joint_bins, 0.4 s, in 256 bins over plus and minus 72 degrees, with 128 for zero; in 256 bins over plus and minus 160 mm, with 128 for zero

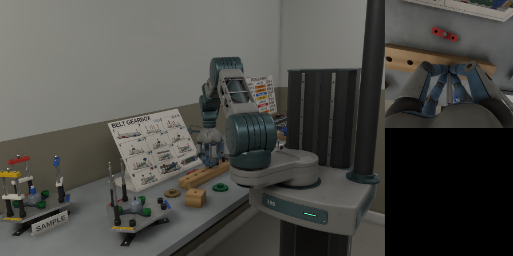R joints 22 107 45 79 0 55 85, -81 -427 63, 0 0 -100, -83 56 0, 10, tips 0 -15 158, 16 0 157, 0 15 158, -14 0 158. Torso joints 587. Base. Camera 901 335 492, -74 -64 -22, -65 76 -4

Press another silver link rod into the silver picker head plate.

128 128 128 128 128 128 128 0 128 146 114 100 128 106 128 100 104 155 128 105 128 128 128 128
